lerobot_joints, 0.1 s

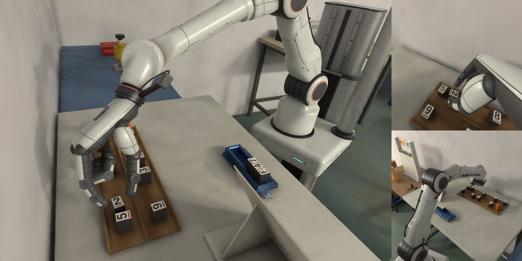R joints 13 31 83 32 40 -31, 807 -26 910, 8 45 -89, 98 -19 -1, 18, tips 21 39 176, 21 94 178, 9 62 105, -14 57 94, -30 56 84. Torso joints 393. Base. Camera 966 332 1316, -61 -58 -54, -72 69 7
{"j1.pos": 12.8, "j2.pos": 30.9, "j3.pos": 83.1, "j4.pos": 31.8, "j5.pos": 40.0, "j6.pos": -31.3, "grip.pos": 13, "thumb_x.pos": 21.3, "thumb_y.pos": 38.7, "thumb_z.pos": 176.2, "index_x.pos": 21.2, "index_y.pos": 94.5, "index_z.pos": 177.7, "middle_x.pos": 9.3, "middle_y.pos": 61.6, "middle_z.pos": 105.1, "ring_x.pos": -13.7, "ring_y.pos": 56.7, "ring_z.pos": 93.6, "little_x.pos": -30.4, "little_y.pos": 55.6, "little_z.pos": 84.3, "t1.pos": 393.4, "forward.pos": 0.0, "left.pos": 0.0, "turn_left.pos": 0.0}

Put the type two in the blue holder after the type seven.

{"j1.pos": 12.7, "j2.pos": 31.6, "j3.pos": 83.9, "j4.pos": 34.1, "j5.pos": 38.3, "j6.pos": -32.9, "grip.pos": 13, "thumb_x.pos": 21.4, "thumb_y.pos": 38.6, "thumb_z.pos": 176.2, "index_x.pos": 20.8, "index_y.pos": 94.4, "index_z.pos": 177.7, "middle_x.pos": 9.2, "middle_y.pos": 61.6, "middle_z.pos": 105.3, "ring_x.pos": -13.8, "ring_y.pos": 56.8, "ring_z.pos": 93.2, "little_x.pos": -30.2, "little_y.pos": 55.6, "little_z.pos": 84.3, "t1.pos": 393.5, "forward.pos": 0.0, "left.pos": 0.0, "turn_left.pos": 0.0}
